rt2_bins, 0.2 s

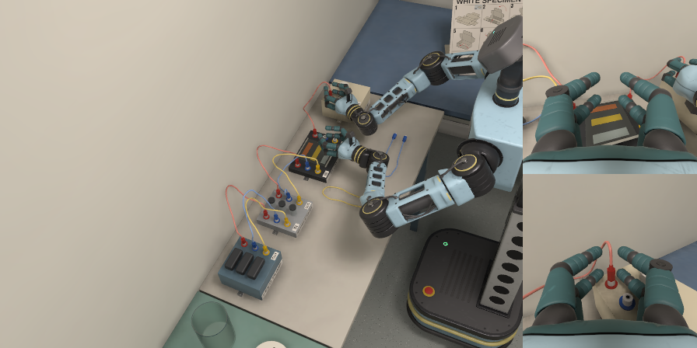R 665 -184 128, 84 -54 -1, -54 -84 0, 19, tips 19 -17 131, 19 18 131, -19 18 131, -19 -18 131. L 589 47 139, 96 -27 -1, -27 -96 0, 26, tips 19 21 131, 19 -21 131, -19 -21 131, -19 21 131. Base. Camera 1 1263 1615, 38 -51 -77, -88 -45 -13

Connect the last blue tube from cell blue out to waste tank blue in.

0 123 130 130 128 128 128 215 128 128 128 128 127 128 128 127 128 128 128 128 127 127 127 128 132 126 197 128 128 128 128 128 128 128 128 128 128 128 128 128 128 128
